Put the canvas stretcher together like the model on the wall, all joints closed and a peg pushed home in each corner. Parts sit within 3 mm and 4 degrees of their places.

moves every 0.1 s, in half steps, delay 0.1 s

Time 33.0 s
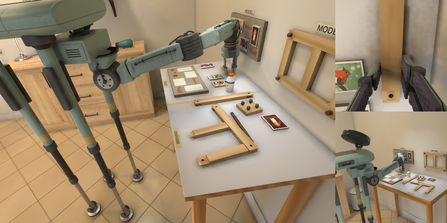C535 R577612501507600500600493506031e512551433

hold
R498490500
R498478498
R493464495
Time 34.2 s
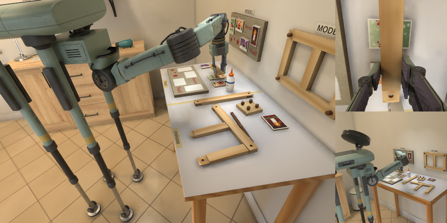C535 R552601478508600502598492519031e502542398

R425500405498436502500
R432502402498432502500
R432502400498428502500
R436502398498426502500e425524405
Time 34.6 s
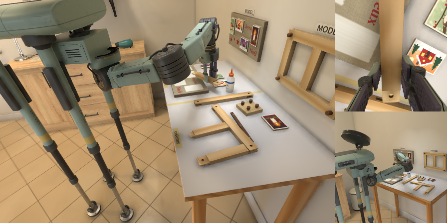C535 R536601457507600505577492564031e490550375

R441502395498426502500e416518412
R445500392498428502500e414532419
R449500392500428502500e413544427
R455502387500428502500e411546435
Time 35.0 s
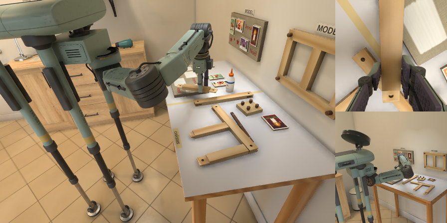C535 R523601431503600508526492596031e471557357

R460502386498430500500e412540447
R466508398498436500500e414510461
R475516417498448502500e428504471
R483524446498464502500e455518482
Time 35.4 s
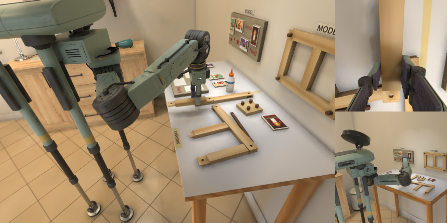C535 R516603412499600507486493599031e453562347

R490530467500478500500
R496528486500490500500
R500518498
R500510502
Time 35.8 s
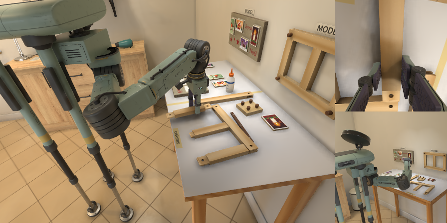C535 R515608408498600507476493597031e449566346

hold
hold
hold
R500504500
R502508500
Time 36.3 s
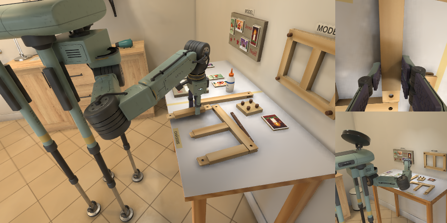C535 R515609408498600507476493597031e449567346

R504514499
R506516499
R508514501
R510510503
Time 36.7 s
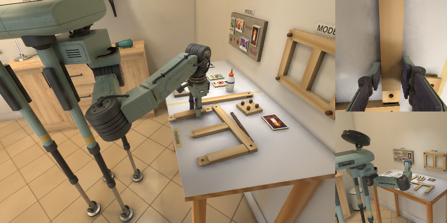C535 R516612408498600507476493597031e450568346

R515504504
R519502506
R523502507
R523502507
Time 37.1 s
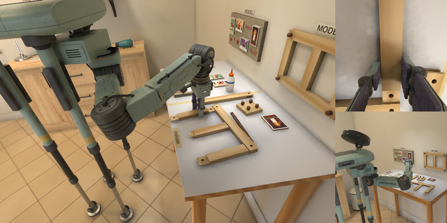C535 R520613409498600507476493597031e454568347

R523502507
R521502505e515492506
R517502504
R510502503
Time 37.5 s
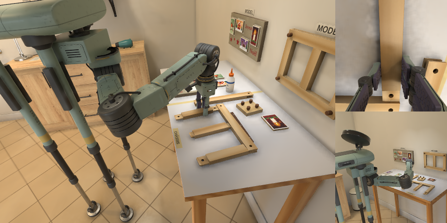C535 R524613410498600507476493597031e457567348

R506502501
hold
hold
hold
R500502500500500500510
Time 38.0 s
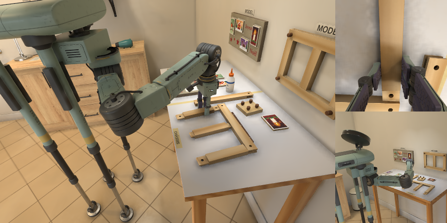C535 R525613410498600507476493597031e458567349

R500502500500500500509
hold
hold
hold
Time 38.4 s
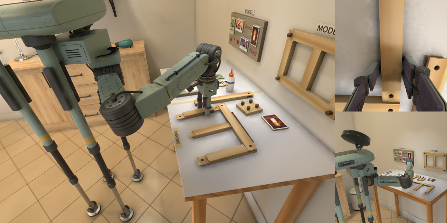C535 R525613411498600507476493597040e458567349

R500498500498500498500
R498498500494500497500
R498500500490500497500
R498502500490500497500
hold
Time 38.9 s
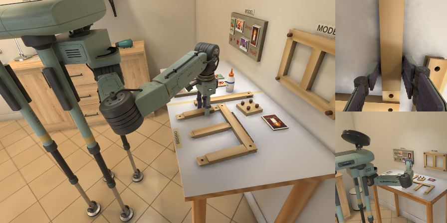C535 R525613411500600501476499597041e459565349

hold
hold
R500500498500500500460
hold
R500500500
